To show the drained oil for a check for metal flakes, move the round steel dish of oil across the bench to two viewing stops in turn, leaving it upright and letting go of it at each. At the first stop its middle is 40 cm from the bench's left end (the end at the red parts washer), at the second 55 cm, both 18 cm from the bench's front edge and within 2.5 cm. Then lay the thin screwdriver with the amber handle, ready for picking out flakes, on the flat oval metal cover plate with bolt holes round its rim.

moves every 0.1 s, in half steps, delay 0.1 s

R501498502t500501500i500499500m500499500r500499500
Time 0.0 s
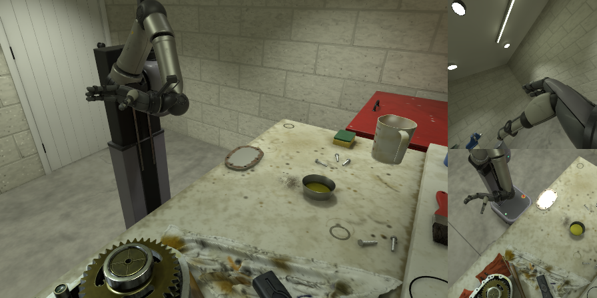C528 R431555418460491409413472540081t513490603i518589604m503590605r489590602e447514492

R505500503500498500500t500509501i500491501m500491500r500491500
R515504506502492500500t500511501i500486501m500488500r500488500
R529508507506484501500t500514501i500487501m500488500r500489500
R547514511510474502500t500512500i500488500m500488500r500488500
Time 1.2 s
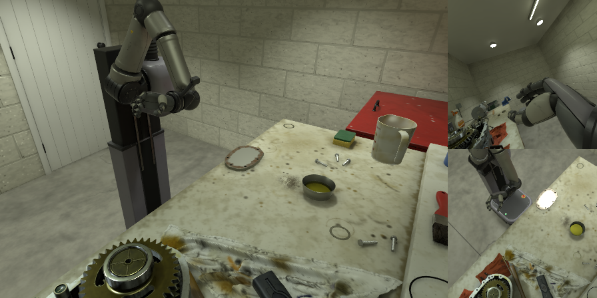C528 R458565422510510401407466488024t513521604i518557605m503558605r490559602e444511497

R571528511517456504500t499500500i500501500
R572528509518456502500t499498501
R570528509517458504500
R570528509516458504500
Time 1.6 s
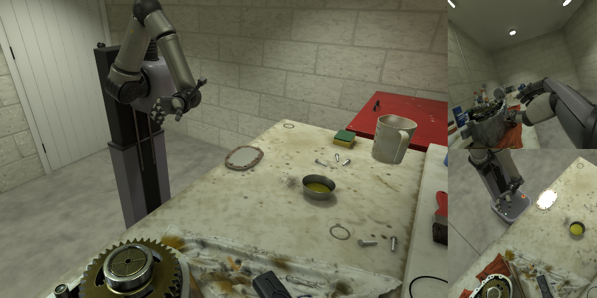C528 R471570424534520408414466461024t512521605i518557605m503558605r490558602e443510497

R568528508516456504500
R568530508518456502500
R568530508517456504500
R568530508517456504500
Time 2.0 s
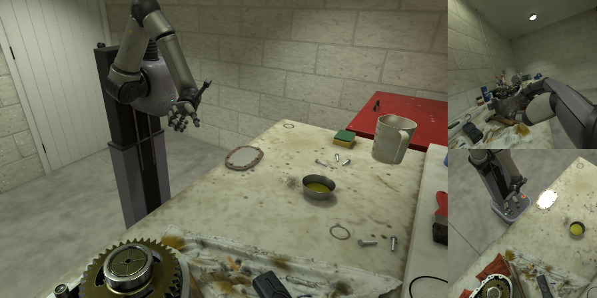C528 R485576426557531424430470435024t512521605i518557605m503558605r490558602e442510495

R566530508517456504500
R566530506518456502500
R565532505518458502500
R565532505517458504500
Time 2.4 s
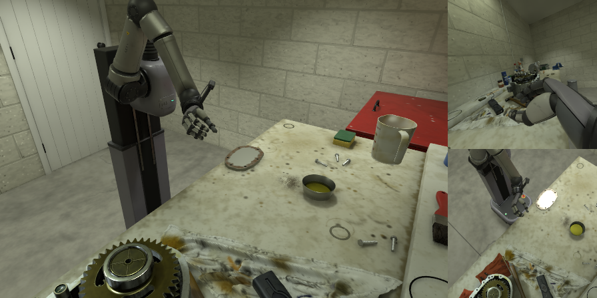C528 R495581427572538442447476419024t512521605i518557605m503558605r490558602e440511490

R565532505517456504500
R565532505517456504500
R563534505517456504500
R563534505517456504500
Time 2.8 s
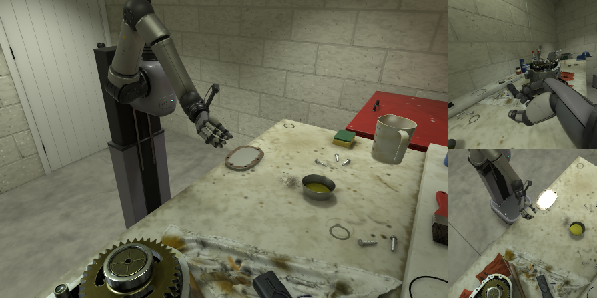C528 R507587429583545466470484406024t512521605i518557605m503558605r490558602e439513482

R563534505516456504500
R563534503516456502500
R563534503518456502500
R563536503518456502500
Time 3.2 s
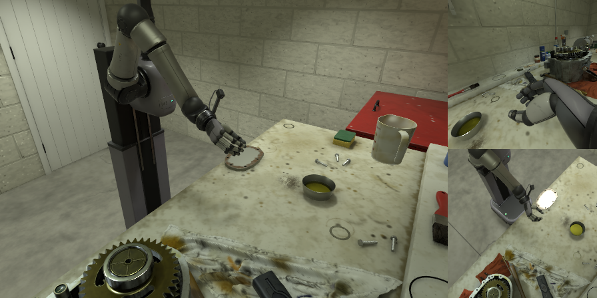C528 R518594430587549493495493400024t512521605i518557605m503558605r490558602e437518470

R563536505517456504500
R561536504517458504500
R561536504517458504500
R561538504518456502500
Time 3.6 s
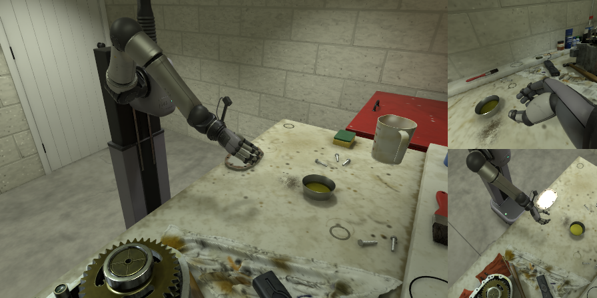C528 R528600432584550520520504402024t512521605i518557605m503558605r490558602e435527458

R559536504516458502500
R553534503516460502500
R545528503512468503500
R533520502510476502500
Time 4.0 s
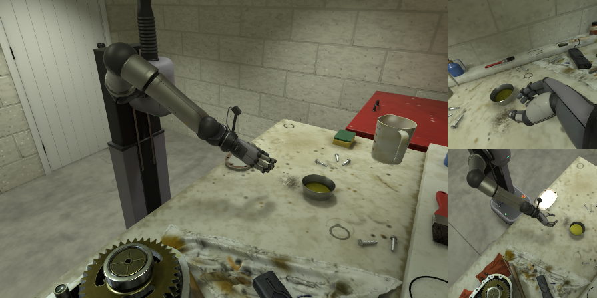C528 R537607433576549543542513410024t512521605i518557605m503558605r490558602e433542446

R520510503506484501500
R510504502
hold
hold
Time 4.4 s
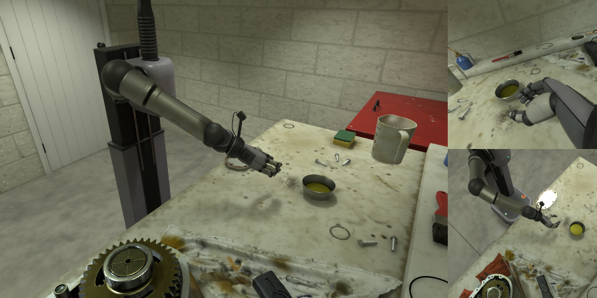C528 R540608433572548550549516414024t512521605i518557605m503558605r490558602e433548443

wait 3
R499496504
hold
R499496506
hold
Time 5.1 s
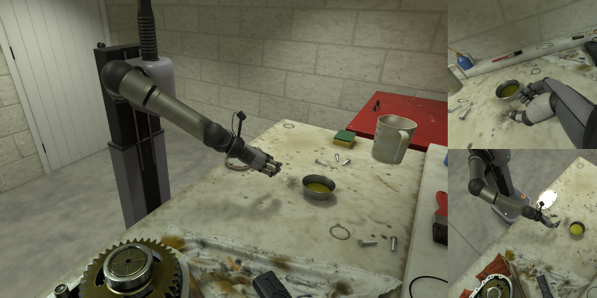C528 R540608433572548550548516414024t512521605i518557605m503558605r490558602e432548443

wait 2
R501498502
hold
Re495508495
hold
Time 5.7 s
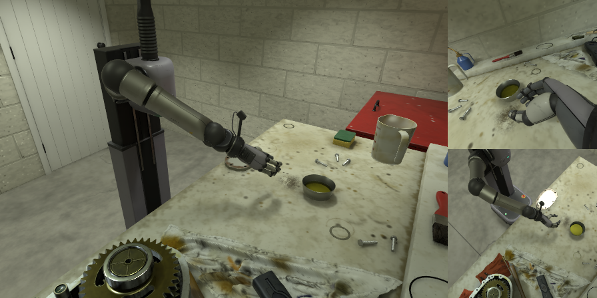C528 R540608433572548550549516414024t512521605i518557605m503558605r490558602e432548443

Re490514491
hold
Re490516491
R504500501498504500500
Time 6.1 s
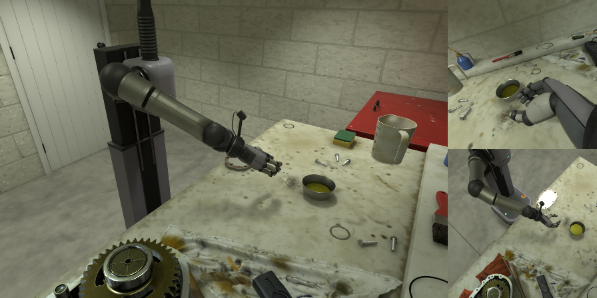C528 R540608433572548550548516414024t512521605i518557605m503558605r490558602e431550442

R509500496498508500500
R521502491498516500500
R535506484500526500500
R546510478500534502500
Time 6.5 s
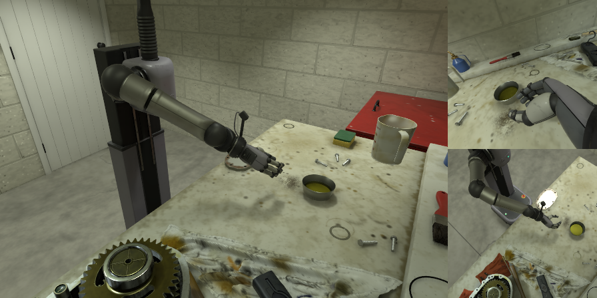C528 R543609431576548544542515410024t512521605i518557605m503558605r490558602e434550443

R554514474500540502500
R559514471499544504500
R561514470500546502500
R561512468500546502500
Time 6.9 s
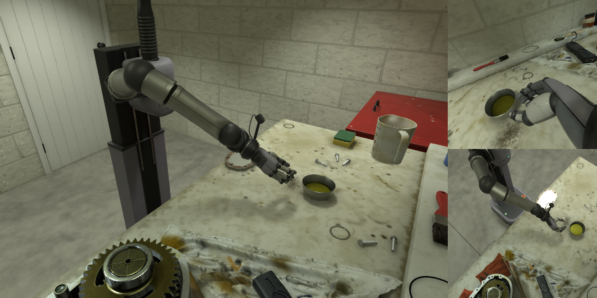C528 R553612426583549524518516403024t512521605i518558605m503558605r490558602e449549451

R563514468500546502500
R560516471498544501500e597540583
R557518477498544501500e582560576
R547526483498536501500
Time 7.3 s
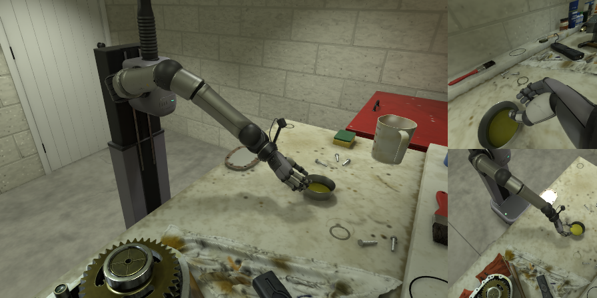C528 R563615419586550502493516401024t512521605i518558605m503558605r490558602e466554465

R540536487500528502500
R527542490
R518542492500508500500
R509530496
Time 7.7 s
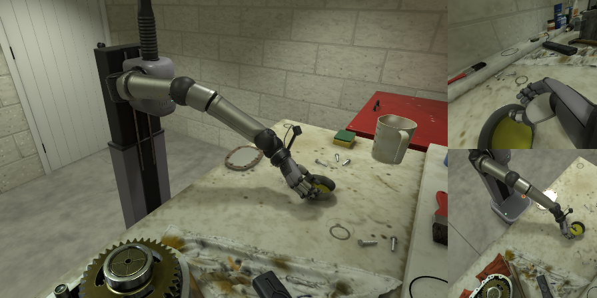C528 R569622417585551491481515403024t512521605i518558605m503558605r490558602e472569470

R504516499500502500500
hold
hold
hold
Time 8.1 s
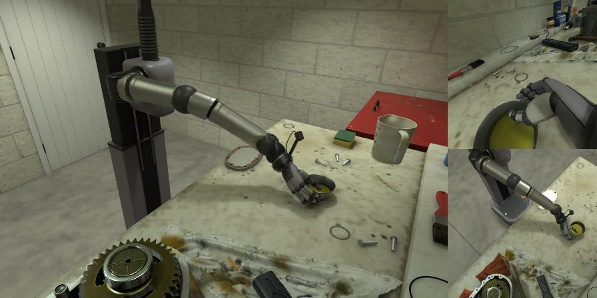C528 R570624416585551490480516403024t512521605i518557605m503558605r490558602e472573470

Rt500502500i500499500m500499500r500499500
Rt500506500i500495500m500495500r500494500
Rt500506500
Rt500506500i500495500m500495500r500494500
Rt500506500i500495500m500495500r500494500
Rt500506500i500495500m500495500r500494500
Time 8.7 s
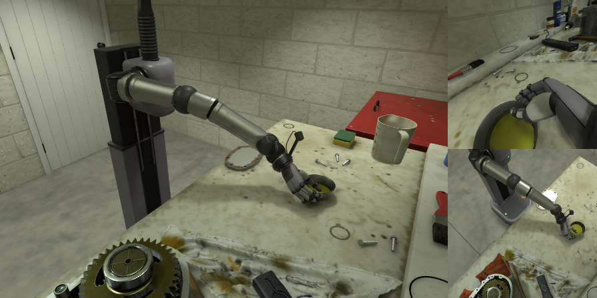C528 R570624416585551490480516403012t512527605i518552605m503553605r490552602e472573470

Rt500506500i500495500m500494500r500494500
Rt500506500i500494500m500494500r500494500
Rt500505500i500494500m500494500r500495500
R497490503500496500500t500503499i500497499m500499499r500495500
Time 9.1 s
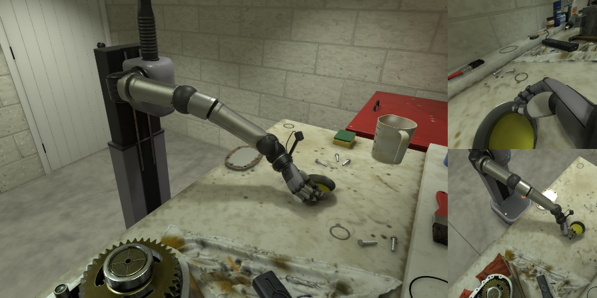C528 R570624416585551490480516403001t512533605i518547606m503546606r489544603e472573470

R497478505500492500500t502516493i499491496m500497498
R495466511500486500500t504529484i499485492m501494495
R493458519500482498500t505534479i499482490m501491495r501495497
R487464538500476500500t505532480
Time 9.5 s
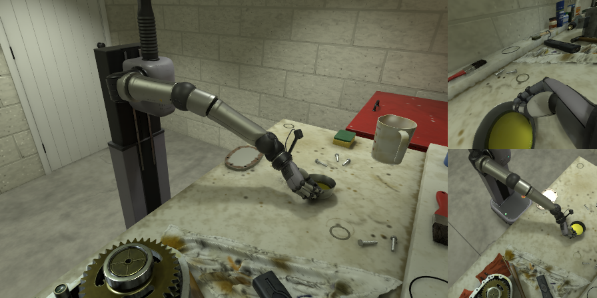C528 R570620417586551495485516402000t513535604i519545605m504545605r489543604e471566469

R477474560500472500500i498482491r502491496
R469488585500466500500t504531481i499481490r501494497
R463494602500462500500
R462498614500458500500
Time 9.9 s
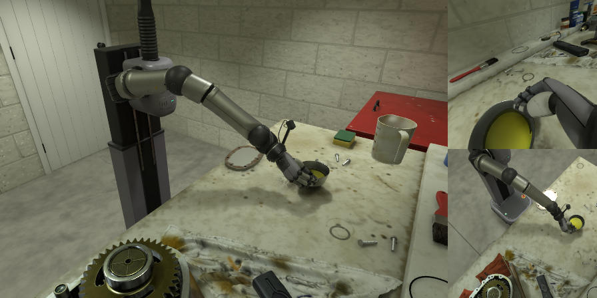C528 R566617428585551509501515401000t513536604i518546605m504544604r489540602e466552466

R463496619500458500500
R466496613500458498500
R472500600500462498500
R477512579502470500500
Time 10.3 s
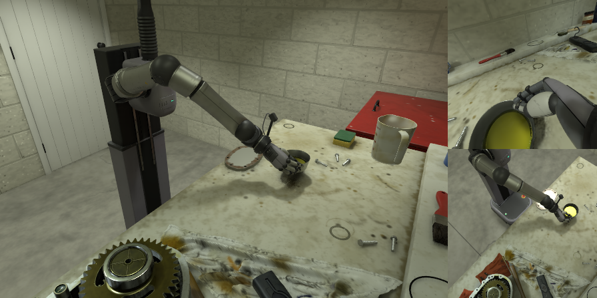C528 R559617447581551529525515404000t513536604i518545605m505544604r489541602e458547459

R482526555500480500500
R490534535500488500500
R493534519
R498526510
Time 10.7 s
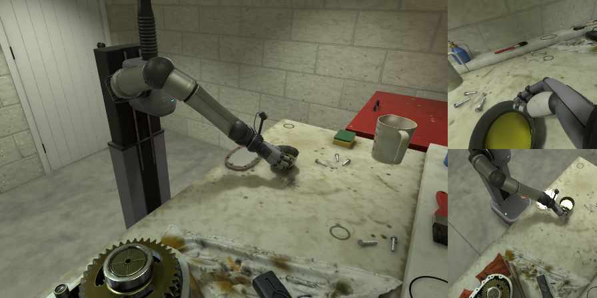C528 R557621457577551538536515408000t513536604i518545605m505544604r489541602e456551456

hold
hold
hold
hold
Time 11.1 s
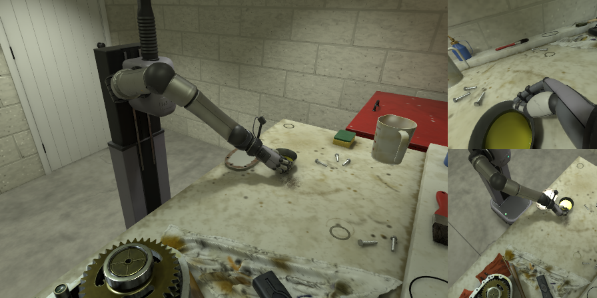C528 R556624457577551539536515408000t514536604i518545605m505544604r489540602e457552456

hold
R498500500
hold
hold
